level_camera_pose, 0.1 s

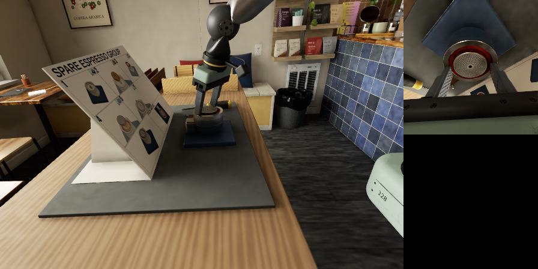R -1 220 603, -23 95 19, -63 0 -78, 64. Camera 1166, -3 46 89, 100 7 0
R500555401477595519437500422064

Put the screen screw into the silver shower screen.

R500555401477595519437500422071
